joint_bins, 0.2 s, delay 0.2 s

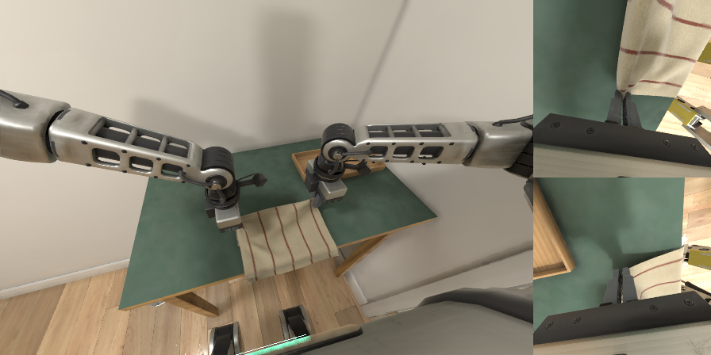R joints 77 56 -95 118 -104 79 -30, 371 -216 46, 0 0 -100, -100 -6 0, 5. L joints 98 14 -120 108 -91 62 6, 352 25 42, 0 0 -100, -100 -6 0, 5. Torso joints 402. Base. Head -12 48. Camera 117 -16 473, 65 -14 -74, -21 -98 0

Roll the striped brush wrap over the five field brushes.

139 117 136 107 141 140 116 14 134 130 138 109 144 141 104 13 128 128 128 128 128 128
